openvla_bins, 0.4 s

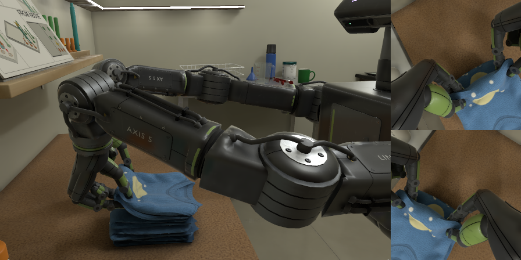R -161 95 674, 59 80 5, -80 59 -6, 4, tips 15 30 125, 24 48 125, 8 49 126, -10 43 56, -22 42 51. L -144 128 572, 51 66 55, 84 -52 -14, 4, tips 15 -29 125, 24 -48 125, 5 -47 126, -10 -43 56, -22 -42 51. Base. Camera 1187, -2 -96 -29

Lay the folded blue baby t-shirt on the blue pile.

124 134 129 128 129 125 0 128 128 128 128 128 128 128 128 128 128 128 128 128 128 128 124 134 129 129 129 124 0 128 128 128 128 128 128 128 128 128 128 128 128 128 128 128 128 128 128
